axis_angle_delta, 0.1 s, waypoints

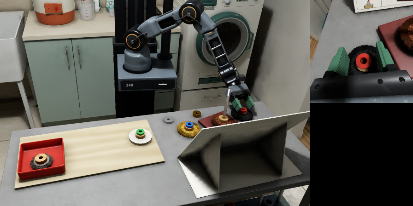R 446 456 54, 88 23 -43, 26 -97 1, 56. Camera 1489 -114 814, -82 12 -57, 12 99 4

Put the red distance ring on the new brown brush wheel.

position: 0.1 -0.1 -0.4; rotation: 0.52 0.77 -0.36 0.3; gripper: 1.6
